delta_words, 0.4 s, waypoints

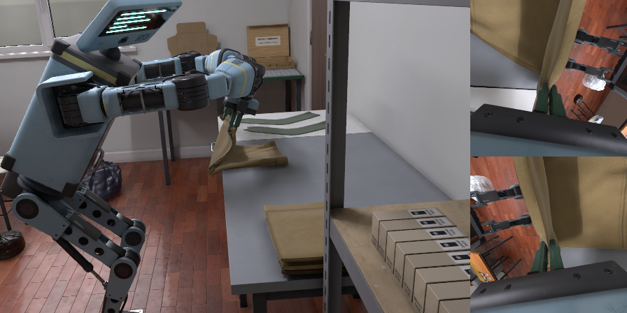R -34 446 1536, -37 93 -5, 92 37 13, 6. L -55 447 1713, -37 93 -6, -92 -38 -11, 5. Base. Camera 570, -2 34 94, 100 5 0

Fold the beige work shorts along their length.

R right 22 down 28 away 3 tipaway 0 close 1 L right 20 down 27 away 3 tipaway 0 close 5 B500500500
